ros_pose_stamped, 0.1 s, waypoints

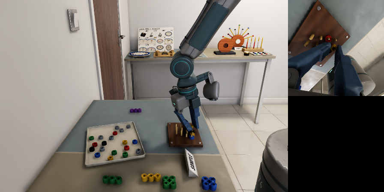R 379 -150 35, -21 -13 -97, -81 -53 25, 17. Base. Camera 426 544 432, 19 -91 -38, -98 -19 -3
pose: {position: {x: 0.3795, y: -0.1500, z: 0.0352}, orientation: {x: 0.872, y: -0.473, z: -0.063, w: 0.108}}
gripper: {position: 0.0165}
base: {forward: 0.0000, left: 0.0000, turn_left: 0.000}

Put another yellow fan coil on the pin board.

pose: {position: {x: 0.3799, y: -0.1503, z: 0.0352}, orientation: {x: 0.870, y: -0.476, z: -0.064, w: 0.109}}
gripper: {position: 0.0266}
base: {forward: 0.0008, left: 0.0002, turn_left: 0.000}
